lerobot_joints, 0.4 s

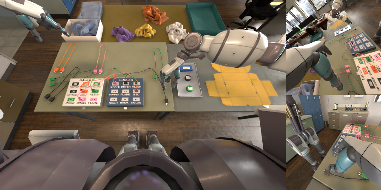R joints 78 59 -93 117 119 -70 -42, 358 -162 165, -52 -10 -85, -15 99 -2, 18, tips 22 31 153, 23 85 155, 9 54 93. L joints 90 81 -80 98 121 -74 -62, 560 468 347, 0 0 -100, -26 97 0, 85, tips 22 14 152, 22 -129 153, 8 -54 93. Torso joints 563. Base. Head 0 69. Camera 91 0 697, 36 0 -93, 0 -100 0
{"right_j1.pos": 77.8, "right_j2.pos": 59.1, "right_j3.pos": -93.1, "right_j4.pos": 116.6, "right_j5.pos": 119.2, "right_j6.pos": -70.0, "right_j7.pos": -42.1, "right_grip.pos": 15, "right_thumb_x.pos": 21.5, "right_thumb_y.pos": 30.8, "right_thumb_z.pos": 152.9, "right_index_x.pos": 22.8, "right_index_y.pos": 85.4, "right_index_z.pos": 154.8, "right_middle_x.pos": 8.8, "right_middle_y.pos": 53.9, "right_middle_z.pos": 92.8, "left_j1.pos": 90.5, "left_j2.pos": 81.0, "left_j3.pos": -79.6, "left_j4.pos": 98.1, "left_j5.pos": 121.0, "left_j6.pos": -73.9, "left_j7.pos": -61.8, "left_grip.pos": 72, "left_thumb_x.pos": 21.5, "left_thumb_y.pos": 13.9, "left_thumb_z.pos": 151.8, "left_index_x.pos": 21.8, "left_index_y.pos": -129.4, "left_index_z.pos": 152.5, "left_middle_x.pos": 8.3, "left_middle_y.pos": -54.5, "left_middle_z.pos": 93.1, "t1.pos": 563.2, "forward.pos": 0.0, "left.pos": 0.0, "turn_left.pos": 0.0, "pan.pos": 0.0, "tilt.pos": 68.7}

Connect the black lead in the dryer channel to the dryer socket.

{"right_j1.pos": 76.4, "right_j2.pos": 58.6, "right_j3.pos": -93.3, "right_j4.pos": 115.5, "right_j5.pos": 118.3, "right_j6.pos": -69.4, "right_j7.pos": -43.1, "right_grip.pos": 16, "right_thumb_x.pos": 21.7, "right_thumb_y.pos": 31.1, "right_thumb_z.pos": 152.9, "right_index_x.pos": 22.4, "right_index_y.pos": 85.1, "right_index_z.pos": 154.7, "right_middle_x.pos": 8.8, "right_middle_y.pos": 53.6, "right_middle_z.pos": 92.1, "left_j1.pos": 90.5, "left_j2.pos": 81.0, "left_j3.pos": -79.6, "left_j4.pos": 98.1, "left_j5.pos": 121.0, "left_j6.pos": -73.9, "left_j7.pos": -61.7, "left_grip.pos": 72, "left_thumb_x.pos": 21.5, "left_thumb_y.pos": 13.6, "left_thumb_z.pos": 151.9, "left_index_x.pos": 22.6, "left_index_y.pos": -129.5, "left_index_z.pos": 152.5, "left_middle_x.pos": 8.4, "left_middle_y.pos": -53.9, "left_middle_z.pos": 93.5, "t1.pos": 563.2, "forward.pos": 0.0, "left.pos": 0.0, "turn_left.pos": 0.0, "pan.pos": 0.0, "tilt.pos": 68.6}
